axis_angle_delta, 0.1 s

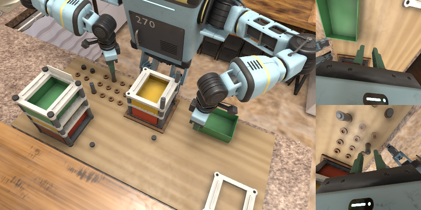R 307 -110 108, 0 -1 -100, -70 -71 0, 31. L 417 331 137, 0 0 -100, 100 -5 0, 24. Base. Camera 852 343 845, -52 -21 -83, -44 90 5

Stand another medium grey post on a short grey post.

right position: 0.0 0.3 0.0; rotation: 0.92 -0.38 0.14 0.3
left position: -3.2 2.0 -3.0; rotation: 0.01 -0.02 1.00 3.0
base: 0.0 0.0 0.0
